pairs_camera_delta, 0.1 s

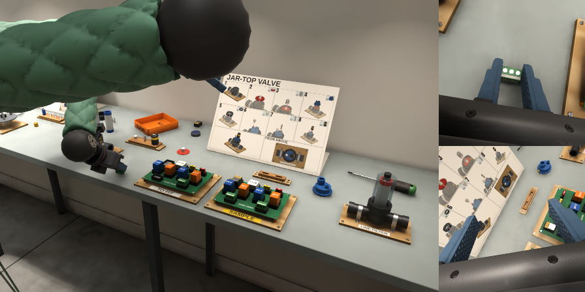R -2 -181 953, 75 53 40, 15 44 -88, 90. L -328 67 1091, 24 32 92, 94 17 -31, 25. Base. Camera 577, 1 -90 -44

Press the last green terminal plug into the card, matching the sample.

R: position x=+0 y=+0 z=+0 | L: position x=+3 y=-11 z=-7 rotation rx=-0.1 ry=+0.1 rz=-0.1 grip=-25 | base forward=+0 left=+0 turn_left=+0.0
